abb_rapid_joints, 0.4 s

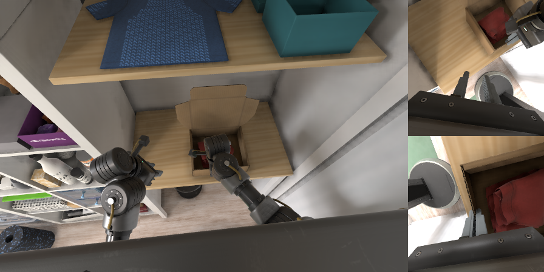R joints 10 -3 -33 87 22 -97 -78, 445 -81 54, 0 0 -100, 100 -1 0, 3. L joints -5 -5 -16 127 32 -103 -62, 414 135 189, 29 -31 -91, -73 -69 0, 32. Torso joints 940. Base. Head -6 57. Camera 140 -8 823, 53 -5 -85, -10 -99 0
T_ROB_R: MoveAbsJ [9.8,-3.0,-33.2,87.1,22.5,-96.8,-78.5], vmax, fine, tool0;
T_ROB_R: g_MoveTo 2.9;
T_ROB_L: MoveAbsJ [-5.0,-4.8,-16.3,126.5,31.9,-103.0,-61.9], vmax, fine, tool0;
T_ROB_L: g_MoveTo 31.6;
Set_torso [940.3];
Set_base [0.0,0.0,0.0];
Set_head [-5.7,57.3];

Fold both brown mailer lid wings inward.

T_ROB_R: MoveAbsJ [11.2,-5.2,-37.2,84.2,22.9,-96.0,-75.0], vmax, fine, tool0;
T_ROB_R: g_MoveTo 4.3;
Set_base [-0.1,0.0,0.0];
Set_head [-5.9,57.4];
